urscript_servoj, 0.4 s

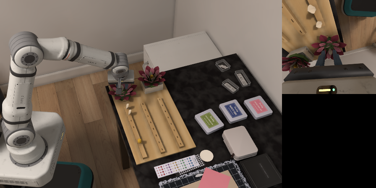R joints -30 14 113 22 48 -82, 443 289 80, -4 29 -95, -99 -13 0, 25. Torso joints 290. Base. Camera 642 -741 1258, -7 64 -76, 100 9 -2
servoj([-0.5183, 0.2477, 1.9797, 0.3795, 0.8327, -1.4260])
rq_move(197)
set_torso([0.290])
set_base([0.000, 0.000, 0.0000])

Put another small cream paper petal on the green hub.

servoj([-0.5024, 0.1693, 2.0457, 0.2340, 0.7414, -0.8413])
